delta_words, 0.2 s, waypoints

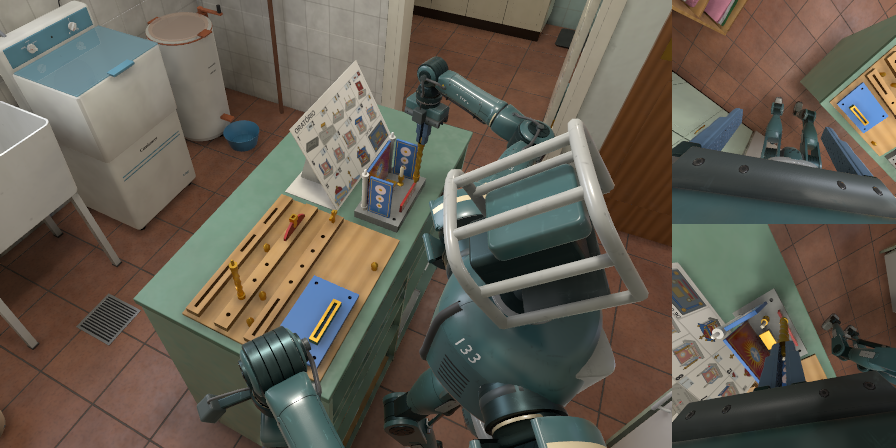R 238 867 1093, 0 100 -1, 73 0 -68, 7. L -73 707 243, 0 100 0, -5 0 100, 110. Base. Camera 1108, -1 75 66, 100 1 0

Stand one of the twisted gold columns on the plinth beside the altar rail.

R right 11 down 12 away 37 tipaway 0 close 7 L right 0 B500500500
